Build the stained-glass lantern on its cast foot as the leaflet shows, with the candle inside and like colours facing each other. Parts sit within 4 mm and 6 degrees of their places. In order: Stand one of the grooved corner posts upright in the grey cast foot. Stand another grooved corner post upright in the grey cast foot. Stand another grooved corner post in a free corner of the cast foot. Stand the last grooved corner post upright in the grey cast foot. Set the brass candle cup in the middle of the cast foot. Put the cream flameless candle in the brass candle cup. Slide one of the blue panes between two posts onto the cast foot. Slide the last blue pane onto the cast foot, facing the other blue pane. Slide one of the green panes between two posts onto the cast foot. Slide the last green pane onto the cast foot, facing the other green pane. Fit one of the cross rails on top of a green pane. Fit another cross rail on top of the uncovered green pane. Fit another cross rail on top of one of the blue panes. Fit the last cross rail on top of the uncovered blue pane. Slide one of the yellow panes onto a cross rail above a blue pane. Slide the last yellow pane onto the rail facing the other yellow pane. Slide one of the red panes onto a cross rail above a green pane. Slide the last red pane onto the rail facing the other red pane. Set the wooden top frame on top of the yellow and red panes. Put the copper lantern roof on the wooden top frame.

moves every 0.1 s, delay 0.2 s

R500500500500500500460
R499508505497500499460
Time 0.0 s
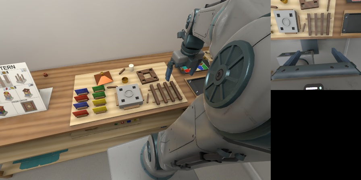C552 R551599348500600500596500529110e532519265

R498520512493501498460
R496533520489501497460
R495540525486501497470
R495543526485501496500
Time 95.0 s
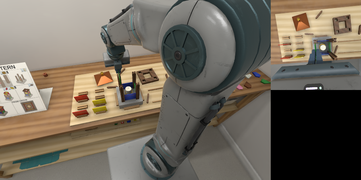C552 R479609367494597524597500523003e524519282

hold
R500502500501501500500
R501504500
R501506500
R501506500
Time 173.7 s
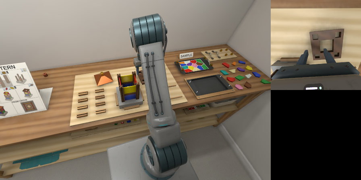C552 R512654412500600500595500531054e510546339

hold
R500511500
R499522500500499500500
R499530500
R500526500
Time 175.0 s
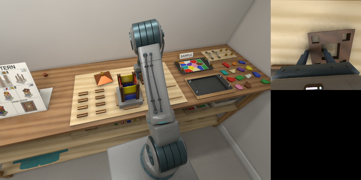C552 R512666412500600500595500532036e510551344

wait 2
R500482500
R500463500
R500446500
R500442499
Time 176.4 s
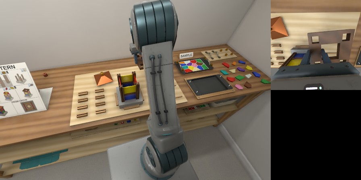C552 R503619398499600501596501529036e511529316

R465492451499503500500
R465492451500503500500
R465493451500503500500
R468496454500502500500
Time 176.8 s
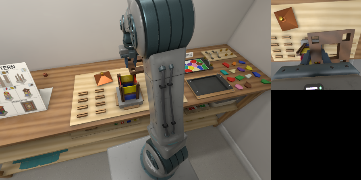C552 R491615381499600500597501526036e513523300

R477507467
R487517482500501500500
R495517494
hold
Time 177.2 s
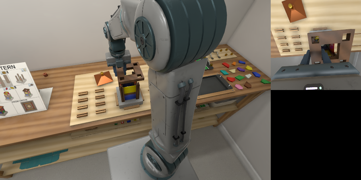C552 R480616365499600501597501524036e515521293

R500500499
hold
hold
R500503500
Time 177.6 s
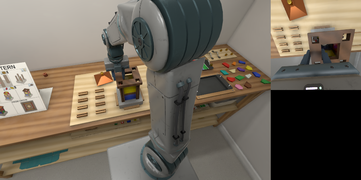C552 R479619364499600501597501523036e515521293

R500506500
R500508500
R501508500
R501510500
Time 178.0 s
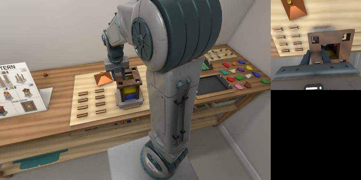C552 R479621364499600501597501523036e514522294

R501510500
R500507500
hold
R500500500
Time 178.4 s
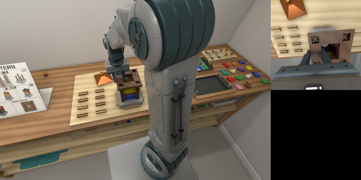C552 R479625364499600501597501523036e513522295

hold
R500500500499500500500
hold
hold
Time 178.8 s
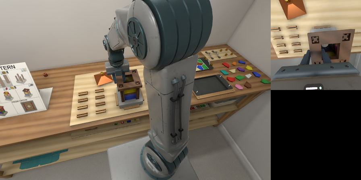C552 R479625364499600500597501523036e513522296

hold
R500500500500500500517
hold
hold
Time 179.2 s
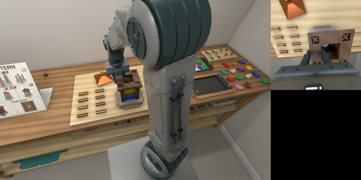C552 R479625364499600500597501523051e513522296

hold
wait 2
R499485501
R496472505500499500500
R487471516500498500500
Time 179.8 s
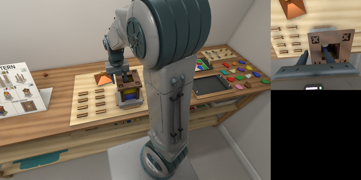C552 R479624364500600500597501523053e513522295

R477483528500497500486
R469499537500496500500
R467511539500496500500
R468517538500496500500
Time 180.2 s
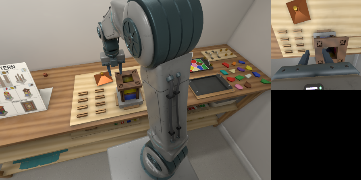C552 R471616373499600500596501526039e508524301

R467518539500495500500
R467518539501495501500
R467518539501496501500
R468518539501496500500
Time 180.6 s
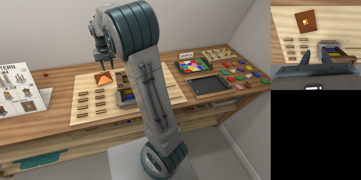C552 R457622389500600499594501533039e496534316

R468519538500496500500e473537533
R471526534500496500500
R475532529501497501500
R484535520501498501500
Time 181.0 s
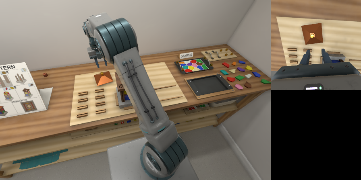C552 R444632405500600499592500538039e486548330

R491532511
R497521503500499500500
hold
hold
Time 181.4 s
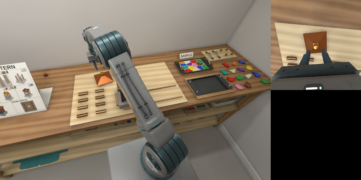C552 R440643409499600499592501540039e482558336

R501499500
hold
R500506500
R501516499
R501525499
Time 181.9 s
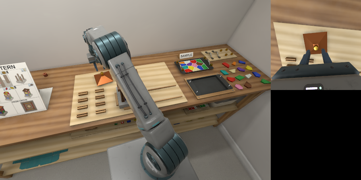C552 R440643409499600500592501540039e482558336

R501527499
R500521500
R500513500
R500505500
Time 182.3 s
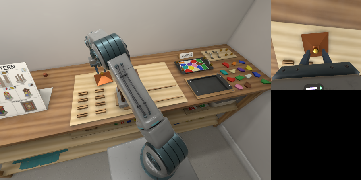C552 R440652409499600499592501540039e480561338

hold
hold
R500500500500499500470
hold
